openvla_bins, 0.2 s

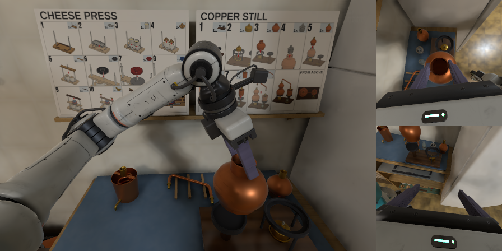R 405 273 35, -6 35 93, 100 -4 7, 128. L 134 93 411, 43 75 50, 25 43 -86, 58. Base. Head 37 26. Camera 1391, 0 -90 -44

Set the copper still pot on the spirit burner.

128 128 128 128 128 128 255 165 127 129 128 130 129 95 128 128 128 128 128
